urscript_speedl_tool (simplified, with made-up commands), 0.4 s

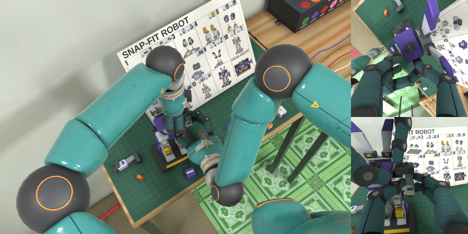R -52 731 382, -38 21 90, 92 -1 39, 13, tips 0 -15 145, 12 14 147, -12 17 146. L -74 679 362, 0 100 4, 8 -4 100, 27, tips 0 22 144, 12 -23 147, -12 -23 147. Base. Camera 898, -11 88 47, 99 12 0

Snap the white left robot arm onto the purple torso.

right: speedl(in_tool([-0.001, 0.001, -0.003, 0.00, 0.00, 0.00]), a=5)
right: rq_move(218)
right: set_thumb([0.000, -0.030, 0.009])
right: set_index([0.000, 0.026, 0.008])
right: set_middle([0.000, 0.029, 0.008])
left: speedl(in_tool([0.001, 0.012, -0.072, 0.00, 0.00, 0.00]), a=5)
left: rq_move(185)
left: set_thumb([0.000, 0.006, 0.002])
left: set_index([0.000, 0.000, 0.000])
left: set_middle([0.000, 0.000, 0.000])
set_base([0.000, 0.000, 0.000])
